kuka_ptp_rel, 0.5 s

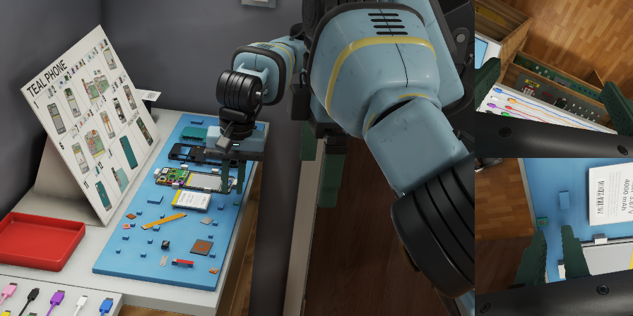R joints 123 74 -95 133 -90 89 -22, 373 -317 48, -1 -1 -100, 99 -16 0, 18. L joints 160 40 -82 114 -46 106 -97, 330 157 335, 0 0 -100, 0 100 0, 110. Torso joints 378. Base. Camera 538 923 744, -12 -88 -45, -99 10 7

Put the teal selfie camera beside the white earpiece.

R: PTP_REL {A1 -0.96, A2 -0.26, A3 -0.18, A4 2.20, A5 -1.22, A6 -0.57, A7 8.11}
